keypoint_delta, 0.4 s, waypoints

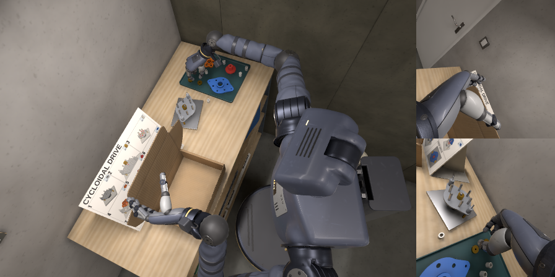R -177 1093 794, -5 100 -1, -96 -5 -27, 11, tips 15 29 125, 15 65 125, 7 44 74, -10 40 66, -21 39 60. L -254 749 180, -51 5 86, 82 -27 51, 96, tips 15 12 123, 21 -106 124, 4 -106 125, -13 -107 122, -28 -104 102. Base. Camera 1198, -10 91 40, 99 11 0

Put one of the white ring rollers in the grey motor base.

R548553426504501499495500498t500500500i500501500m500500499r500500500l500500500 L500500500 B500500500
